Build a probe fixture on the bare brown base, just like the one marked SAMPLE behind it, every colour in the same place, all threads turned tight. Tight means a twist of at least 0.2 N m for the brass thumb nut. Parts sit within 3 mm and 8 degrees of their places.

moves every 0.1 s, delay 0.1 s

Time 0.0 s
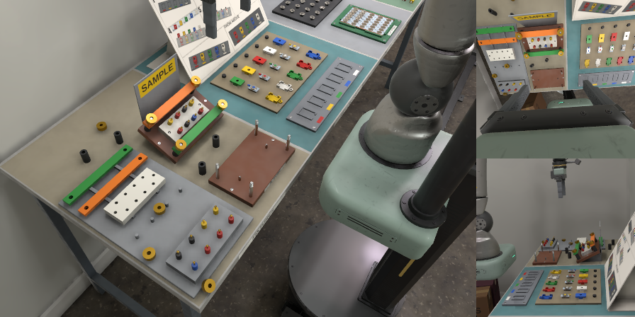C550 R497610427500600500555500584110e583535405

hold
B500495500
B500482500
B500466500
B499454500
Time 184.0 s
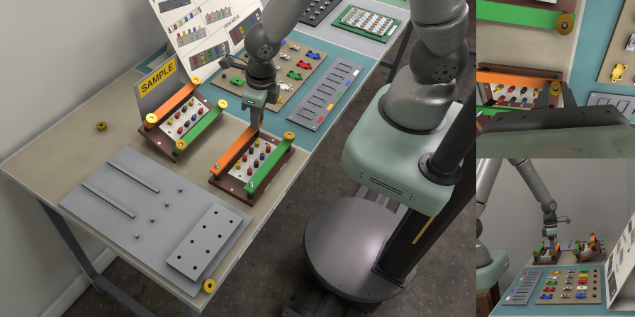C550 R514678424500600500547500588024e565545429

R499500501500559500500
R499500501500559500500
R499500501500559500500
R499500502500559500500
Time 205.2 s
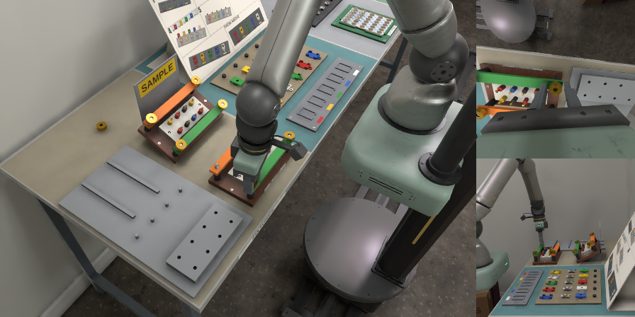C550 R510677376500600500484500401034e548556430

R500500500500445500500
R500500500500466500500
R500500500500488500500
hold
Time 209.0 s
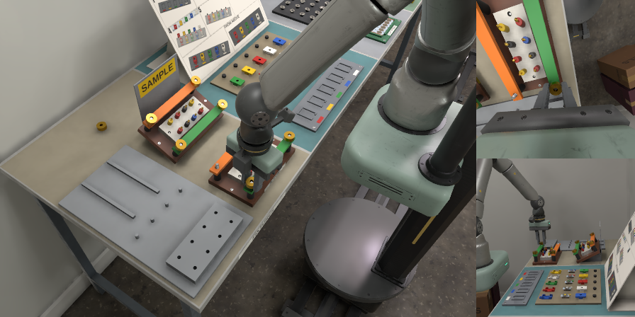C550 R509677376500600500573500432023e571553386

R500499500500450500500
R500500500500441500500
R500500500500440500500
R500500500500441500500
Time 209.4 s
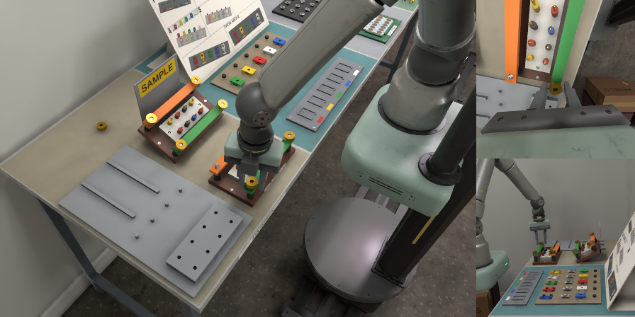C550 R509677376500600500600500496033e568551393

R500500500500441499500
R500500500500441499500
R500500500500441500500
R500500500500441500500
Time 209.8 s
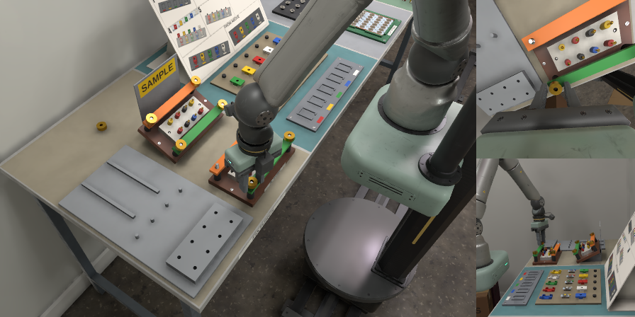C550 R509677376500600500574500568033e565551399

R500500500500441500500
R500500500500442500500
R501500500500442500500
R500500500500441500500
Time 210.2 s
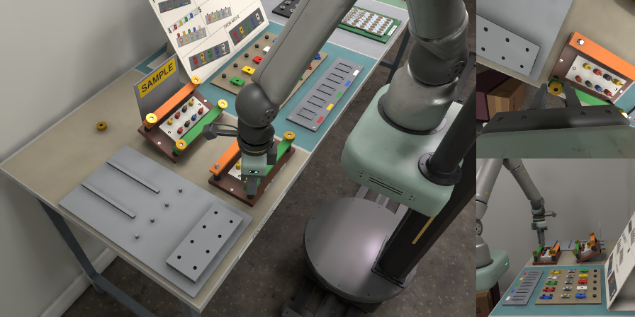C550 R510677376500600500482500598033e560550407

R500500500500441500500
R500500500500441500500
R500500500500441500500
R500500500500441500500e491503513
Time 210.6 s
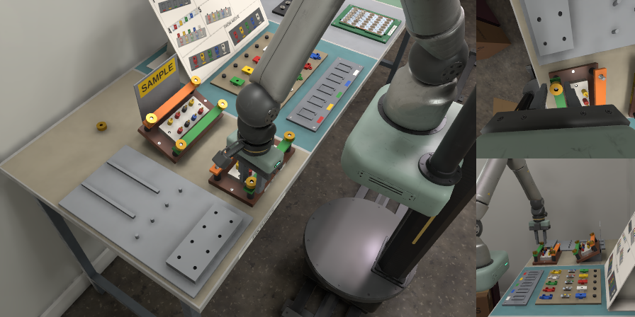C550 R510677376500600500412500547033e557551415

R500500500500441500500
R500500500500441500500
R500501501500441500500
R500500500500441500500
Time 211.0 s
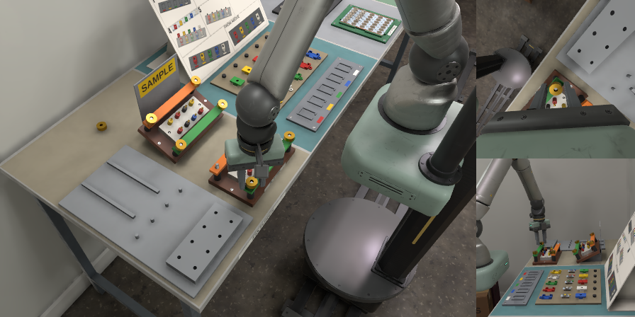C550 R509677376500600500408500461033e552553422

R500500500500441500500
R500500500500442500500
R500500500500442500500
R500500500500441500500
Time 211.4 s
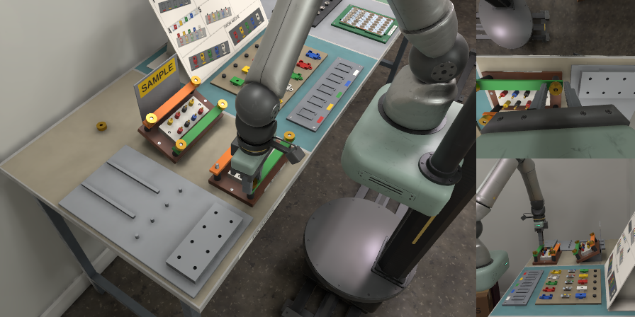C550 R510677376500600500473500404033e548557430

R500500500500445500500
R500501500500466500500
R500501500500488500500
hold
